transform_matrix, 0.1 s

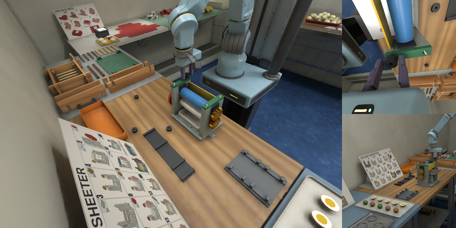R 436 23 199, -2 0 -100, 100 0 -2, 34. Base. Camera 815 449 539, -41 -58 -70, -78 62 -6
matrix: 0.002 1.000 -0.022 0.436 1.000 -0.002 0.003 0.023 0.003 -0.022 -1.000 0.199; gripper: 0.034
base: 0.000 0.000 0.000

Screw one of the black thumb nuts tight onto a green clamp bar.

matrix: -0.484 0.875 -0.016 0.433 0.875 0.484 -0.008 0.031 0.001 -0.018 -1.000 0.199
